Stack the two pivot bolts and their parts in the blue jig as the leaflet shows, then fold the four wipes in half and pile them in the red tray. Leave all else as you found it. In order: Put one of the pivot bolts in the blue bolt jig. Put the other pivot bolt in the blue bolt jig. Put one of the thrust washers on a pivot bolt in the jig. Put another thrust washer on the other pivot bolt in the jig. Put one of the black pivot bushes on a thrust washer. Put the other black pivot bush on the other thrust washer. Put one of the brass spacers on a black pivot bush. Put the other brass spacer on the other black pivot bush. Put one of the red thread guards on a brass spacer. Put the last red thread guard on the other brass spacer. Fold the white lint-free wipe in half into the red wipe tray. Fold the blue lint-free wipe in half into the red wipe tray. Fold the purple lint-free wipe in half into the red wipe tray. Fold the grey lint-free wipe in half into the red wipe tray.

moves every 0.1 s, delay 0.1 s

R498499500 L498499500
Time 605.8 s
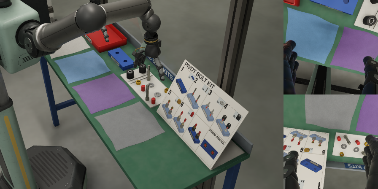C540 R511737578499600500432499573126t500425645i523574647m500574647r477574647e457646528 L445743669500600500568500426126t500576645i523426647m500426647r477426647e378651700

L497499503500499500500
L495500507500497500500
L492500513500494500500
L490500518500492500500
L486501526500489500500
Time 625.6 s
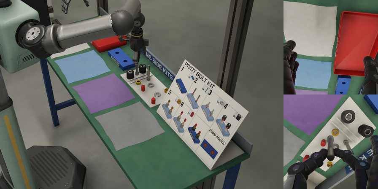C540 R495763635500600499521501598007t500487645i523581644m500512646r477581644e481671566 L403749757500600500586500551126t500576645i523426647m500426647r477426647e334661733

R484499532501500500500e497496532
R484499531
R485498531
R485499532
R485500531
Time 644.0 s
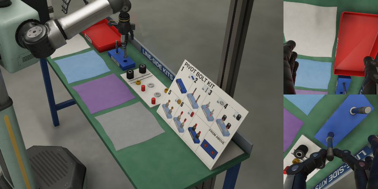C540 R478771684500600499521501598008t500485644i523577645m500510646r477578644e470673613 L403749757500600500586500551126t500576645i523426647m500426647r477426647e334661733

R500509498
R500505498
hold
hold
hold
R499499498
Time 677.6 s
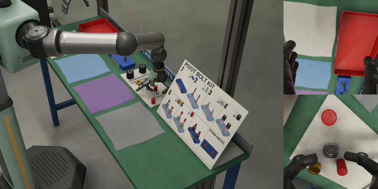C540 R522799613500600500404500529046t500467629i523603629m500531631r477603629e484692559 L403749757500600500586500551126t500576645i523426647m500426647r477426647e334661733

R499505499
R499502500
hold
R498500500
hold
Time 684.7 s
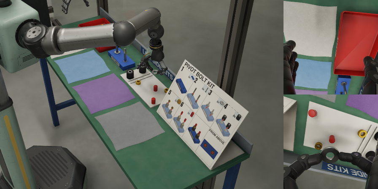C540 R518770620501600500421501561028t500475629i523591639m500521631r477582643e483679558 L403749757500600500586500551126t500576645i523426647m500426647r477426647e334661734

R484493523500517500500e500493520
R484496523500516500500e501499520
R484497524500516500500e500496521
R484498523500516500500e499494522
R484497523501516500500e498494522
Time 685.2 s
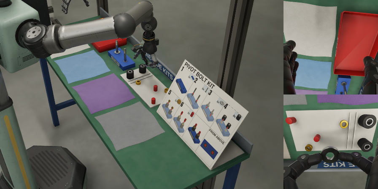C540 R509767633500600499445501584028t500475629i523591639m500521631r477582643e483675567 L403749757500600500586500551126t500576645i523426647m500426647r477426647e334661734

R484497523501517500500e499499521
R484496523500517500500e499501522
R484497523500516501500e498499524
R484497524501516501500e496494524
R485497523501517500500e496496523
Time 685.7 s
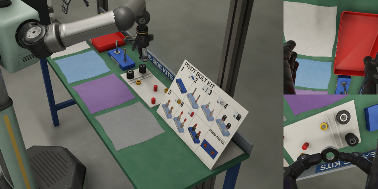C540 R501766646500600499473500596028t500475629i523591639m500521631r477582643e482673577 L403749757500600500586500551126t500576645i523426647m500426647r477426647e334661734

R484496523500517500500e496500524
R484497522500516500500e496502524
R485497523500516500500e494498525
R485497522500516500500e492495526
R484497524501517500500e492497525
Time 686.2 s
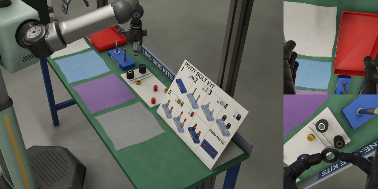C540 R493765659500600499505501600028t500475629i523591639m500521631r477582643e479672588 L403749757500600500586500551126t500576645i523426647m500426647r477426647e334661734

R484497523501516500500
R484497522500516500500e492501525
R485497522500516500500e489497526
R485497523500516500500e489499525
R485497523501517500500e490503524
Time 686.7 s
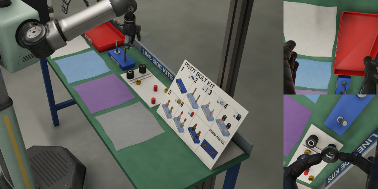C540 R485764672500600499535501594028t500475629i523591639m500521631r477582643e475670601 L403749757500600500586500551126t500576645i523426647m500426647r477426647e334661734

R485498522501516500500
R487499517500513500500e490503521
R490499513500510500500e489498519
R493499509500508500500e492499513
R496500505501505500500e496502508
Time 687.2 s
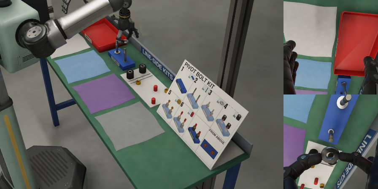C540 R479764683500600499557501582028t500475629i523591639m500521631r477582643e470670611 L403749757500600500586500551126t500576645i523426647m500426647r477426647e334661734

R498501501m500494497
R500500499500501500500
R500499498
hold
hold
hold
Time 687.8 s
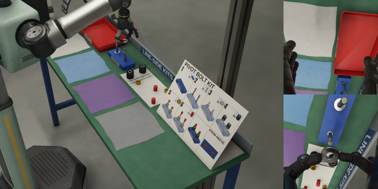C540 R478764684500600500560500580028t500475629i523591639m500521630r477582643e469670613 L403749757500600500586500551126t500576645i523426647m500426647r477426647e334661734

R500499498
R500500497
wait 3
R499500499
R499502499
R500505499
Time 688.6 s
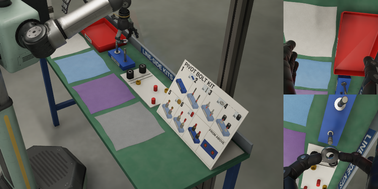C540 R478764683500600500560500580028t500475629i523591639m500521630r477582643e469670612 L403749757500600500586500551126t500576645i523426647m500426647r477426647e334661734

R500507498
R499510498
R499512498
R499514499
R499513499
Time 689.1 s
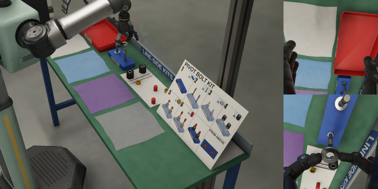C540 R478769683500600500560501580028t500475629i523591639m500521630r477582643e470673613 L403749757500600500586500551126t500576645i523426647m500426647r477426647e334661734

R499511499
R499509498501500499500
R500505498
R500503498
hold
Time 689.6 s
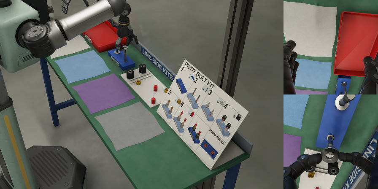C540 R478775683500600500560499580028t500475629i523591639m500521630r477582643e471677613 L403749757500600500586500551126t500576645i523426647m500426647r477426647e334661734

R499500499
hold
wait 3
R499500499
R500502499
R500503498
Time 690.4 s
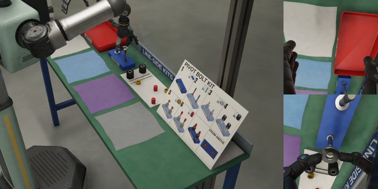C540 R478776684500600500560499580028t500475629i523591639m500521630r477582643e471677613 L403749757500600500586500551126t500576645i523426647m500426647r477426647e334661734

R500503498
R499504498
R499504499
R500504499
R500504499
